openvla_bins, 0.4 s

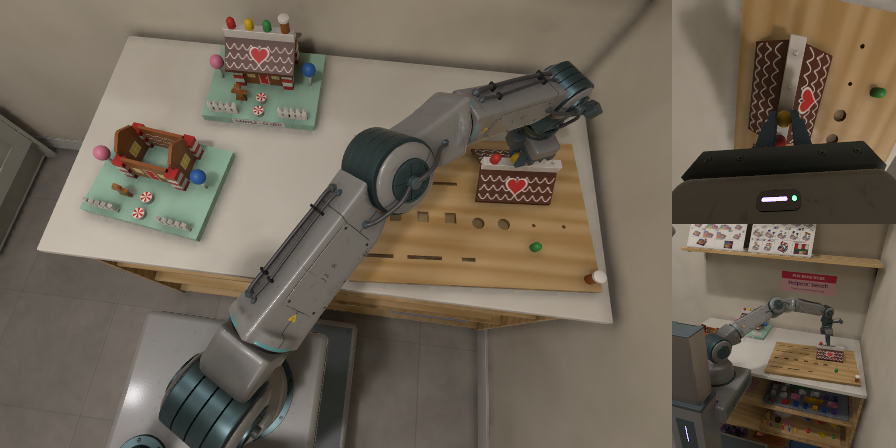R 405 -150 780, 17 30 94, 21 92 -33, 19. Base. Camera 797, 0 -34 -94

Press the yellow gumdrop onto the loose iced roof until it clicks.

128 129 132 128 128 128 0 128 128 128
